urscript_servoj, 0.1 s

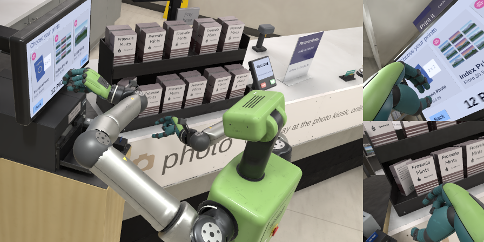R joints 74 61 -92 138 1 -91 154, 528 -227 80, 77 32 -55, 50 -84 21, 36, tips 15 12 124, 14 81 125, 6 44 74, -10 40 66, -21 39 60. L joints 119 16 -109 96 19 -103 99, 669 99 347, 77 45 -45, -39 -22 -89, 12, tips 15 -33 124, 23 -60 125, 6 -61 125, -10 -40 66, -21 -39 59. Camera -183 865 1069, 40 -71 -58, -80 -58 17
servoj([1.2875, 1.0693, -1.6003, 2.4011, 0.0254, -1.5889, 2.6820]) # right
rq_move(160) # right
set_thumb([0.015, 0.012, 0.124]) # right
set_index([0.014, 0.081, 0.125]) # right
set_middle([0.006, 0.044, 0.074]) # right
set_ring([-0.010, 0.040, 0.066]) # right
set_little([-0.021, 0.039, 0.060]) # right
servoj([2.0682, 0.2876, -1.8969, 1.6696, 0.3232, -1.8049, 1.7266]) # left
rq_move(223) # left
set_thumb([0.015, -0.033, 0.124]) # left
set_index([0.023, -0.060, 0.125]) # left
set_middle([0.006, -0.061, 0.125]) # left
set_ring([-0.010, -0.040, 0.066]) # left
set_little([-0.021, -0.039, 0.059]) # left

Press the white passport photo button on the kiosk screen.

rq_move(159) # right
set_index([0.014, 0.082, 0.125]) # right
servoj([2.0826, 0.3228, -1.9468, 1.6211, 0.2473, -1.7385, 1.7251]) # left
set_middle([0.006, -0.060, 0.125]) # left
set_little([-0.021, -0.040, 0.059]) # left
